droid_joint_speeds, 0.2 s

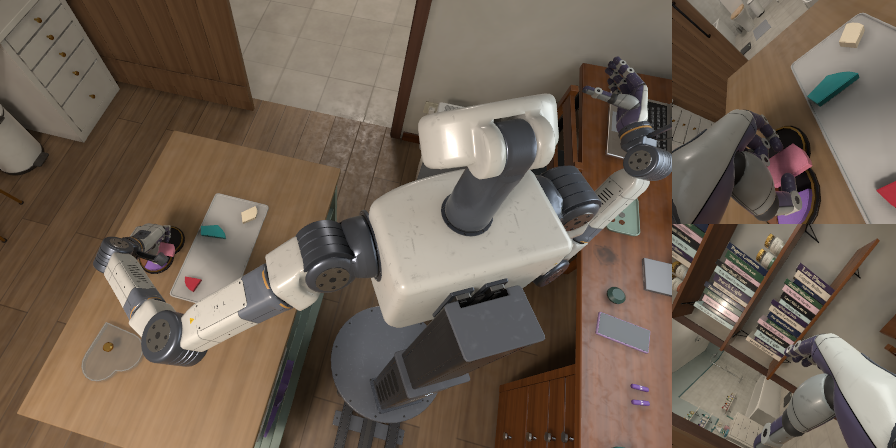R joints -6 15 75 137 77 -67 65, 346 -491 468, 87 48 9, 48 -88 3, 96, tips 15 -12 123, 21 106 124, 4 106 125, -13 107 122, -28 104 102. L joints -20 63 13 67 105 -54 -69, 385 628 46, 0 0 -100, -91 42 0, 18, tips 17 -24 107, 17 -69 108, 6 -45 63, -10 -43 56, -22 -42 51. Torso joints 853. Base. Camera -196 283 1164, 43 -12 -90, -26 -97 1

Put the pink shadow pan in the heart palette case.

[-0.01, 0.00, 0.03, 0.00, 0.04, -0.01, -0.01, 0.00, 0.000, 0.000, 0.000, 0.000, 0.000, 0.000, 0.000, 0.000, 0.000, 0.000, 0.000, 0.000, 0.000, 0.000, 0.000, 0.75, -0.12, -0.36, -0.81, 0.07, -0.53, -0.86, 0.98, 0.000, 0.000, 0.000, 0.000, 0.000, 0.000, 0.000, 0.000, 0.000, 0.000, 0.000, 0.000, 0.000, 0.000, 0.000, 0.000, 0.000, 0.000, 0.00]
